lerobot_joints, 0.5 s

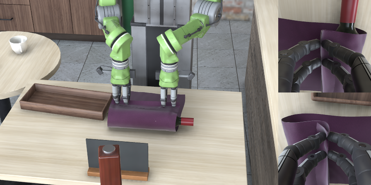R joints -20 -24 36 93 132 132 -29, 368 -94 87, 0 0 -100, -100 -2 0, 0, tips 18 -4 147, 18 12 148, -18 11 147, -18 -4 147. L joints -23 -37 60 75 138 122 -18, 362 82 86, 0 1 -100, 100 1 0, 0, tips 19 2 147, 18 -14 147, -18 -12 147, -18 3 147. Torso joints 820. Base. Camera 1777 228 1069, -82 -15 -55, -16 99 -2
{"right_j1.pos": -19.9, "right_j2.pos": -24.5, "right_j3.pos": 36.4, "right_j4.pos": 92.9, "right_j5.pos": 131.7, "right_j6.pos": 131.9, "right_j7.pos": -29.3, "right_grip.pos": 0, "right_thumb_x.pos": 18.3, "right_thumb_y.pos": -3.8, "right_thumb_z.pos": 147.4, "right_index_x.pos": 18.4, "right_index_y.pos": 11.6, "right_index_z.pos": 147.5, "right_middle_x.pos": -18.4, "right_middle_y.pos": 11.4, "right_middle_z.pos": 147.4, "right_ring_x.pos": -18.4, "right_ring_y.pos": -4.1, "right_ring_z.pos": 147.2, "left_j1.pos": -22.5, "left_j2.pos": -36.9, "left_j3.pos": 59.8, "left_j4.pos": 75.2, "left_j5.pos": 137.9, "left_j6.pos": 121.5, "left_j7.pos": -18.5, "left_grip.pos": 0, "left_thumb_x.pos": 18.5, "left_thumb_y.pos": 1.7, "left_thumb_z.pos": 146.6, "left_index_x.pos": 18.4, "left_index_y.pos": -14.1, "left_index_z.pos": 146.9, "left_middle_x.pos": -18.4, "left_middle_y.pos": -12.1, "left_middle_z.pos": 146.8, "left_ring_x.pos": -18.4, "left_ring_y.pos": 2.5, "left_ring_z.pos": 146.5, "t1.pos": 820.1, "forward.pos": 0.0, "left.pos": 0.0, "turn_left.pos": 0.0}

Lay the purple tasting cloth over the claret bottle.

{"right_j1.pos": -20.5, "right_j2.pos": -25.0, "right_j3.pos": 33.1, "right_j4.pos": 93.7, "right_j5.pos": 134.8, "right_j6.pos": 127.0, "right_j7.pos": -25.6, "right_grip.pos": 0, "right_thumb_x.pos": 18.4, "right_thumb_y.pos": 9.9, "right_thumb_z.pos": 140.4, "right_index_x.pos": 18.4, "right_index_y.pos": -8.3, "right_index_z.pos": 138.5, "right_middle_x.pos": -18.4, "right_middle_y.pos": -7.4, "right_middle_z.pos": 138.4, "right_ring_x.pos": -18.4, "right_ring_y.pos": 13.8, "right_ring_z.pos": 138.2, "left_j1.pos": -23.2, "left_j2.pos": -37.2, "left_j3.pos": 56.7, "left_j4.pos": 75.9, "left_j5.pos": 140.1, "left_j6.pos": 117.6, "left_j7.pos": -15.5, "left_grip.pos": 0, "left_thumb_x.pos": 18.5, "left_thumb_y.pos": -9.5, "left_thumb_z.pos": 140.8, "left_index_x.pos": 18.4, "left_index_y.pos": 3.2, "left_index_z.pos": 139.1, "left_middle_x.pos": -18.4, "left_middle_y.pos": 4.5, "left_middle_z.pos": 139.2, "left_ring_x.pos": -18.4, "left_ring_y.pos": -12.9, "left_ring_z.pos": 138.2, "t1.pos": 820.1, "forward.pos": 0.1, "left.pos": 0.0, "turn_left.pos": 0.0}
